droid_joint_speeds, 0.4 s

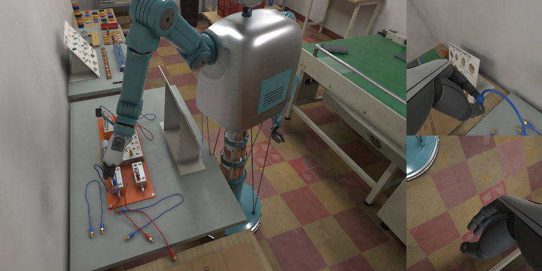R joints -14 15 -1 34 0 -24 1, -21 -415 603, -68 -22 -70, 73 -11 -67, 25, tips 15 27 124, 21 67 125, 4 67 126. L joints 26 142 -110 125 -148 35 8, -84 678 1135, 19 31 -93, 83 -56 -2, 3, tips 12 -34 124, 16 -57 126, 7 -45 63. Torso joints 469. Base. Camera -698 800 1795, 57 -48 -67, -63 -78 2

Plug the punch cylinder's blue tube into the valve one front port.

[0.02, 0.00, 0.00, -0.05, 0.00, 0.02, 0.00, 0.74, 0.000, 0.000, 0.000, 0.000, 0.000, 0.000, 0.000, 0.000, 0.000, 0.30, -0.11, 0.26, 0.41, -0.05, 0.96, 0.68, 1.00, 0.000, 0.000, 0.000, 0.000, 0.000, 0.000, 0.000, 0.000, 0.000, 0.003, 0.000, 0.000, 0.000]
